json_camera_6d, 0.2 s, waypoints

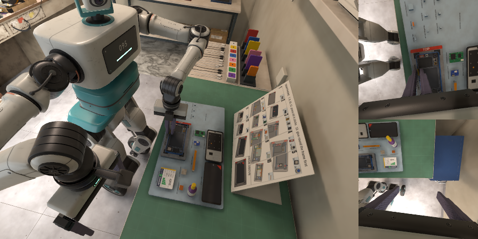R -185 206 454, -6 64 77, -35 70 -62, 128. L -42 50 821, -7 64 77, 98 17 -6, 11. Base. Camera 1505, 6 -64 -77
{"right": {"position": [-0.185, 0.206, 0.454], "rotation": [0.933, 0.310, -0.182, -0.354, 0.703, -0.617], "gripper": 0.128}, "left": {"position": [-0.042, 0.050, 0.821], "rotation": [0.172, -0.748, 0.641, 0.983, 0.174, -0.062], "gripper": 0.011}, "base": [0.000, 0.000, 0.000]}

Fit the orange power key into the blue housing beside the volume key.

{"right": {"position": [-0.185, 0.206, 0.454], "rotation": [0.933, 0.310, -0.182, -0.354, 0.703, -0.617], "gripper": 0.128}, "left": {"position": [-0.042, 0.050, 0.821], "rotation": [0.172, -0.747, 0.642, 0.983, 0.174, -0.061], "gripper": 0.009}, "base": [0.000, 0.000, 0.000]}
